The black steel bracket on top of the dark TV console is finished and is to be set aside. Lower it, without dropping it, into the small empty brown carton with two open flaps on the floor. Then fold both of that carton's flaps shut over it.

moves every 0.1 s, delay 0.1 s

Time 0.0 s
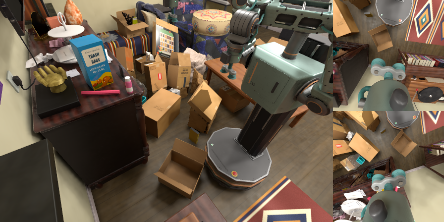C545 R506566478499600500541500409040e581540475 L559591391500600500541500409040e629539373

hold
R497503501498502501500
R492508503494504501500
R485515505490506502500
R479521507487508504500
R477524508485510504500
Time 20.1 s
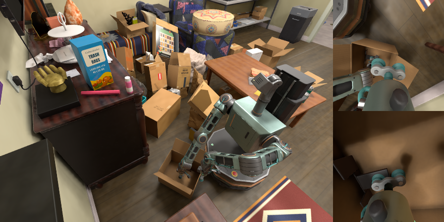C545 R532885414504600508452509413000e567776445 L563797374500600500452500413040e598685340

hold
R499501499
hold
hold
hold
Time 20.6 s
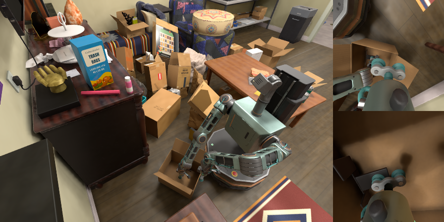C545 R532886414504600507452508413040e566776446 L563797374500600500452500413040e598685340

R500498500
R500488500
R499475499
R499459499
R501449501
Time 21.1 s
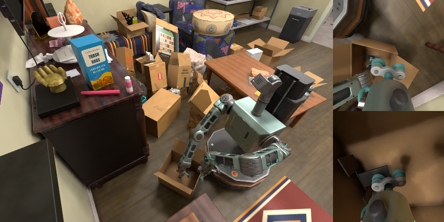C545 R532881414503600506452507413040e558769448 L563797374500600500452500413040e598685340

R502443503
R502443503
R502443503499501499500
R502443503e480457520 L500502500
R502443503500500500500 L498510501
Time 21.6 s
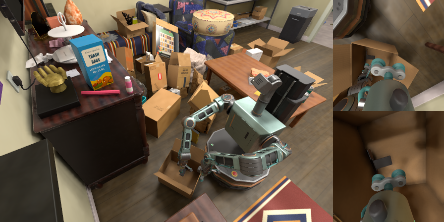C545 R532855415503600505452506412040e539741458 L563797374500600500452500413040e598685340

R502443503 L496521502
R501443504 L493532503
R502444505 L492540504
R507446510500501499500 L491543504
R514451517 L492543504
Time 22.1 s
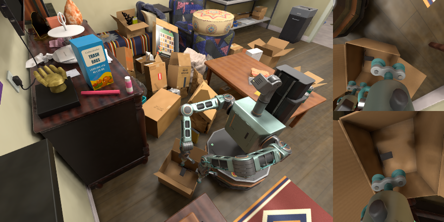C545 R534822417502600504452505412040e533718467 L560810375500600500452500413040e592696343

R523465528500500500500e496474531 L494540503
R531479537500500500500e495484536 L497537502
R535490542500500500500e496492533 L499533501
R537497543499500500500 L499530500
R537500544 L500525500
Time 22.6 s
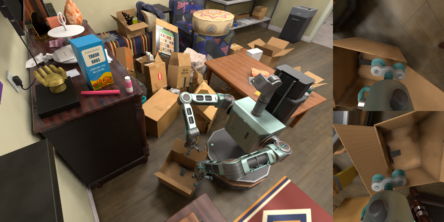C545 R547805432501600502452502412040e531705483 L557831376500600500452500412040e586713348

R537501545 L500520500
R537501544500500500500e499506523 L500516499
R535504541 L500514499
R526516529500501500500 L501513500
R514528515 L500512501
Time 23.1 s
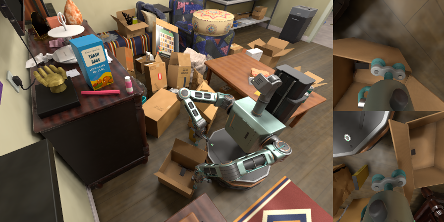C545 R567806455500600500452500412040e531707497 L557841376500600500452500412040e585723349

R502528498 L500509501e500510500
R492520485
R487507477 L502504500
R485497474
R485493472e501495486
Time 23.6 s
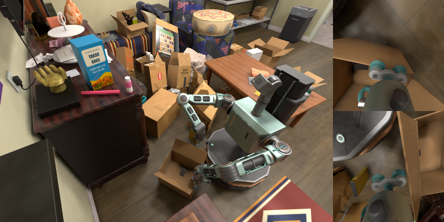C545 R567817453500600501451501413040e529716492 L557844376500600500452500412040e585725349

R484494471e501496486
R484497471
R484500471
R485505472
R485510474
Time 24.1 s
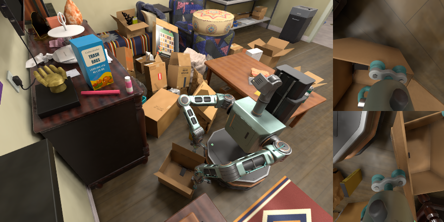C545 R559814438500600501451501413040e530713483 L557844376500600500452500412040e585725349

R487515476499500500500
R488519478
R490523481
R491526484
R494528488
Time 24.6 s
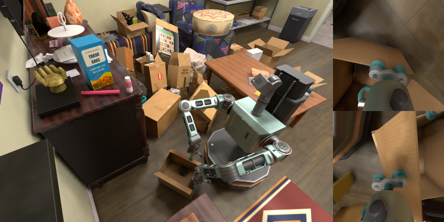C545 R552823425501600500451500413040e531720474 L557844376500600500452500412040e585725349

R496529492
R498528496e503523494
R499526498e503522496
R499521499e503517496
R500517500e502511498
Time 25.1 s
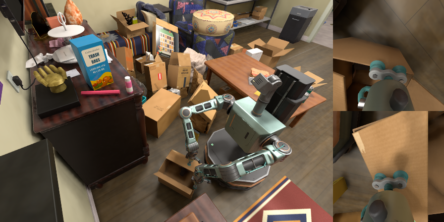C545 R550837421501600500451500413040e533731468 L557844376500600500452500412040e585725349

R500510501e501507500
R500505501e501505499
hold
hold
L501492500
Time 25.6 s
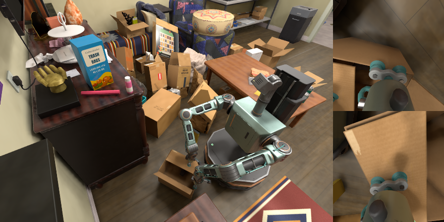C545 R550841421500600500451500413040e534734468 L557844376499600500452500412040e585725349

L500478499
L497462498
L494451496
L491446494e508457493
L488447491e510462492
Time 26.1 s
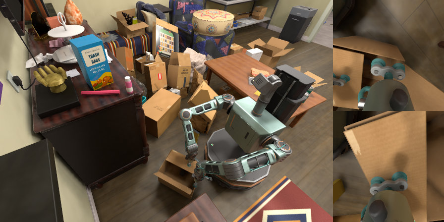C545 R550841421500600500451500413040e534734468 L556829375499600500452500412040e587712347

L481454484
L472464477
L463478471
L458491467
L456498465
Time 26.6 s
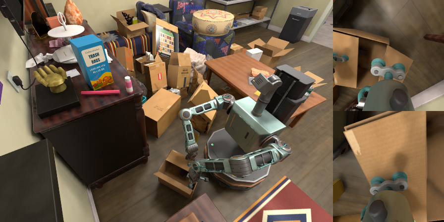C545 R550841421500600500451500413040e534734468 L541807364500600501452500412040e591698345

L456500464499500500500
L456502465
L459505468
L470517477
L483529489
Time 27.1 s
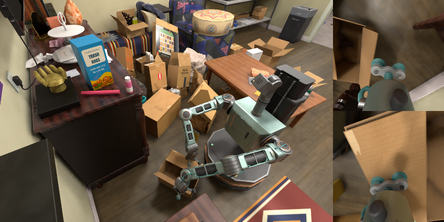C545 R550841421500600500451500413040e534734468 L521807347501600500452501412040e585712353

L496530504
L506522515
L512508522
L514498525
L515493527
